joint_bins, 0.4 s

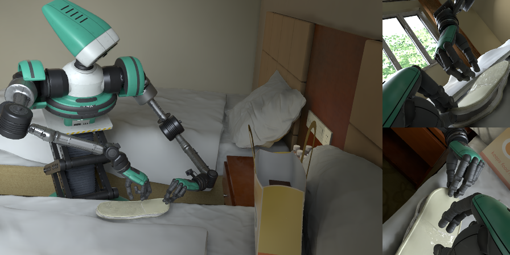R joints 105 22 -109 98 -111 35 -163, 502 86 62, -2 -4 -100, 36 93 -4, 24, tips 15 27 124, 24 66 125, 6 67 125, -10 40 66, -21 39 59. L joints 39 35 -20 59 132 -83 -109, 540 195 38, 14 -78 -61, -11 60 -79, 0, tips 15 -35 124, 23 -47 124, 6 -46 125, -10 -43 56, -22 -42 51. Torso joints 68. Camera 1709 -420 819, -81 49 -34, 50 86 5

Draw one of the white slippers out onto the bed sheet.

120 114 127 107 132 123 120 64 128 128 128 128 128 128 128 128 128 128 128 128 128 128 128 128 128 128 128 128 128 128 0 128 128 128 128 128 128 128 128 128 128 128 128 128 128 128 128
